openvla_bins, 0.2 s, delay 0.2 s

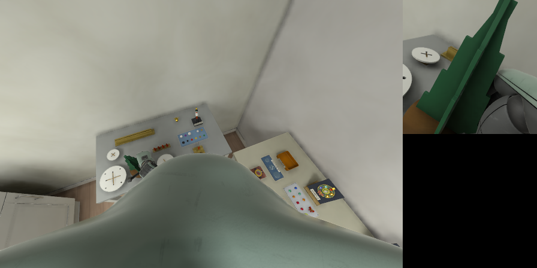R -379 198 890, -23 48 84, -43 -83 36, 22, tips 20 36 148, 30 77 150, 8 77 150, -13 49 79. Base. Camera 1728, 0 -49 -87

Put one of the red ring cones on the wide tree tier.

142 113 114 128 128 128 50 128 128 128 128 128 128 128 128 128 128 128 128 128 128 128
